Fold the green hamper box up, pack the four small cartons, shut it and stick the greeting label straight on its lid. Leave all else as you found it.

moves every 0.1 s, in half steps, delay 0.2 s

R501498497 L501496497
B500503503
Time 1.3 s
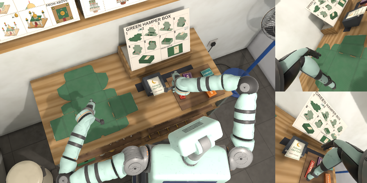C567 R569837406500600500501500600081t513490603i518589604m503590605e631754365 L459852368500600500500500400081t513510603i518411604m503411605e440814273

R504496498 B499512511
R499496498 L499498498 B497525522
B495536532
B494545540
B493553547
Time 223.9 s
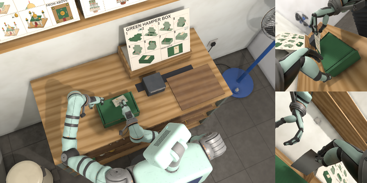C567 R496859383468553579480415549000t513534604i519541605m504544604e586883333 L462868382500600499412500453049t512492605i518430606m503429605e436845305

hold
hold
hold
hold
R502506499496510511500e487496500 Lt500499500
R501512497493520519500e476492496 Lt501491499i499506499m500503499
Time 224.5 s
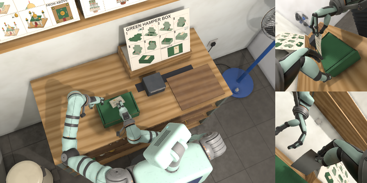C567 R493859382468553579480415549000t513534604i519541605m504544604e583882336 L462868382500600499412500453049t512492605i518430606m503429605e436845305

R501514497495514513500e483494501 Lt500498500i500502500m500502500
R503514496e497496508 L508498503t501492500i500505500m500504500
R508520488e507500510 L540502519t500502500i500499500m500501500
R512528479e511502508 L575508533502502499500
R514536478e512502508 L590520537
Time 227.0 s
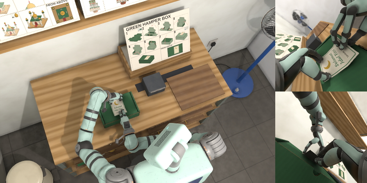C567 R496877375470553579493416554001t513530604i517542605m504547604e585881339 L488880394500600501411501454044t512490605i518432605m503433605e451854317

Rt500488499i500506499
Rt500491500
Lt501498500m500496501
hold
Rt500495501
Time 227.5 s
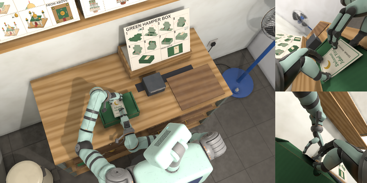C567 R496877375471553580493416553029t513517603i517558605m503558605e585881339 L488880394500600501411501454044t513489605i518432605m504433605e451854317

R503498496
R506496489t500496501
R515490475t500497501 Lm500496502
R525484460t500498501
R539480464498496496500t500504500 L503500492
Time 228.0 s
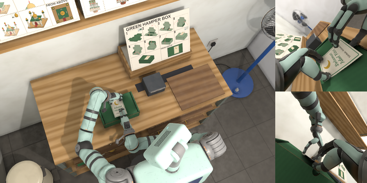C567 R497876373470553579493416554032t513514604i517558605m503559605e586882337 L488880394500600501411501454044t513489605i518432605m504433605e451854317

R555476490494484487500t500507500e561504531 L508490479
R566476513489476481500e580496558 L515488466m500497501
R572474531486474480500e587488559 L519494460t499501500m500501499
R572476546483478483500e589478558 L516504464m500503499
R573480563480482485500e589468558 L510510478m500503499
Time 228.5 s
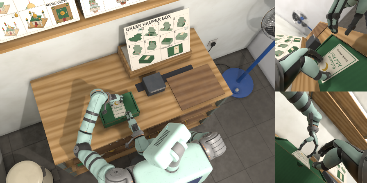C567 R508872369467560573479420556028t513518605i517558605m503559605e598883342 L490879390500600501411501454044t513488605i518432605m504429607e449854314

R574484574475484483500e591458557 L505510491
R571488577475484483500e589446558
R568492574475484483500e584434558 L503498492
R563496574473486480500e577424557 L508484479
R548496555479490483500e554436541 L513480467
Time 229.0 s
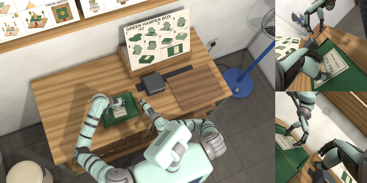C567 R528868386466578552456438565027t513519605i517558605m503559605e624873358 L492880385500600501411501454044t512489605i518432605m503432605e448857310

R522496523e524468518 L516492459
R505496502497500499500 L514506463
L507514477e507518486
L502514490
hold
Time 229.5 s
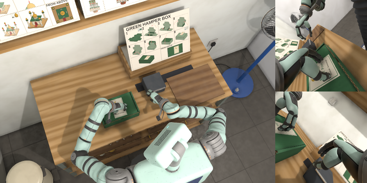C567 R538868397471588537445453569027t513519605i517558605m503559605e636860366 L495879377500600501411500454044t512489605i518432605m503432605e446858305

L496488500
L488466497
L469450490
L439450482
L421454477
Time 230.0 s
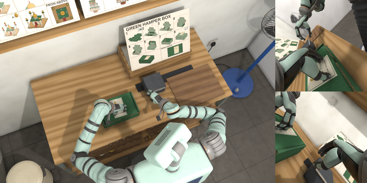C567 R538868397471588537445453569027t513519605i517558605m503559605e636861366 L494877376500600500411500454044t512489605i518432605m503432605e445858305

L417454477e462466471
L414462476e468470469
L411476475e472474463
L409486474e476478463
L408490472e477480464
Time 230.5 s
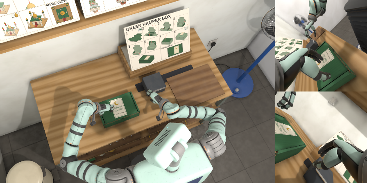C567 R538868397471588537445453569027t513519605i517558605m503559605e636861366 L471865370501600501411501454044t512489605i518432605m503432605e432846294

L431492479e485484476
L469496490
hold
hold
hold
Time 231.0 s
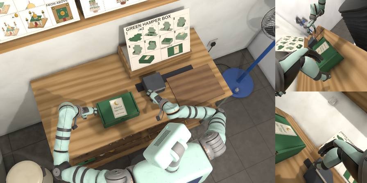C567 R538868397471588537445453569027t513519605i517558605m503559605e636861366 L454863365501600501411501454044t512489605i518432605m503432605e429843288

hold
hold
hold
hold
hold
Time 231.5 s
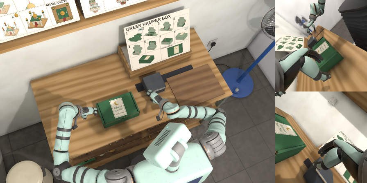C567 R538868397471588537445453569027t513519605i517558605m503559605e636861366 L454863365500600500411500454044t512489605i518432605m503432605e429843288

hold
hold
hold
hold
hold
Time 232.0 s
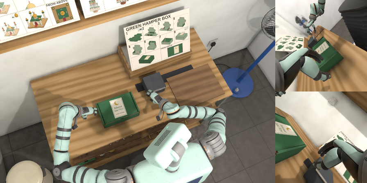C567 R538868397471588537445453569027t513519605i517558605m503559605e636861366 L454863365500600500411500454044t512489605i518432605m503432605e429843288

done
